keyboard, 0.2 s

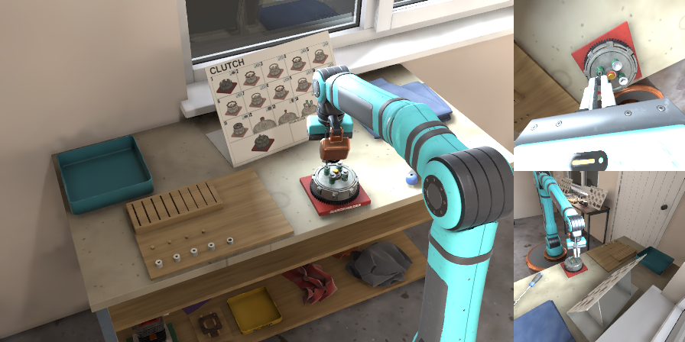R 163 980 1202, -1 100 0, 100 1 6, 9. Camera 1103, -2 65 76, 100 2 0

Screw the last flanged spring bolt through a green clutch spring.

> d1 f3 w1 x9
